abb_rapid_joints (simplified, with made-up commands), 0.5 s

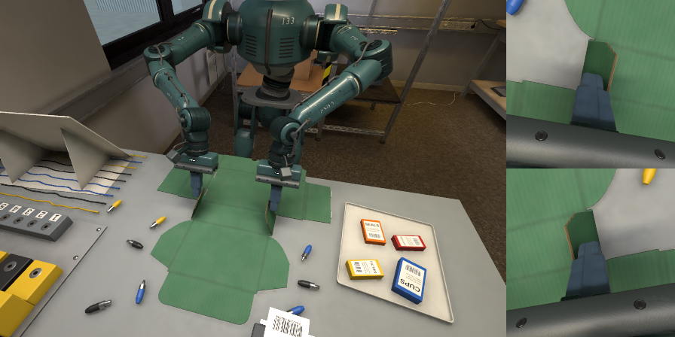R joints 82 19 -96 66 70 -66 53, 631 -104 70, 35 0 -94, -1 -100 0, 0. L joints 93 19 -116 69 85 -54 55, 629 121 69, 35 -1 -94, 0 -100 1, 0. Torso joints 448. Base. Camera 1038 159 581, -72 -17 -68, -23 97 0
T_ROB_R: MoveAbsJ [82.3,18.7,-95.9,65.9,70.5,-66.3,53.3], v10, fine, tool0;
T_ROB_R: g_MoveTo 0.0;
T_ROB_L: MoveAbsJ [93.5,19.0,-116.3,68.7,85.4,-54.3,55.0], v10, fine, tool0;
T_ROB_L: g_MoveTo 0.0;
Set_torso [447.8];
Set_base [0.0,0.0,0.0];

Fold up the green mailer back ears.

T_ROB_R: MoveAbsJ [77.5,11.0,-96.5,57.7,67.4,-63.1,54.6], v150, fine, tool0;
T_ROB_R: g_MoveTo 0.2;
T_ROB_L: MoveAbsJ [87.2,11.8,-116.0,61.2,82.6,-52.2,57.3], v150, fine, tool0;
T_ROB_L: g_MoveTo 0.2;
Set_base [-0.1,0.0,0.0];
